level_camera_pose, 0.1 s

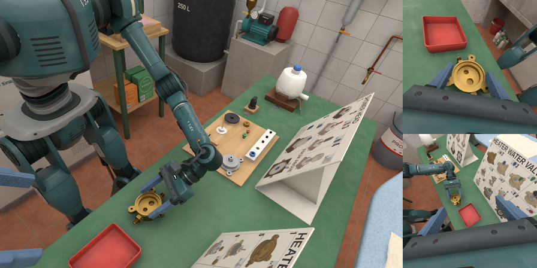R -190 313 156, 68 65 35, 50 -4 -87, 110. L -73 612 362, -74 58 -35, -43 0 90, 74. Base. Camera 652, 8 68 73, 99 -12 0
R452578289568565535550496413110 L482653341426558465457500590074 B500500500

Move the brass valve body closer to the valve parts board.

L482651341426558465457500590060
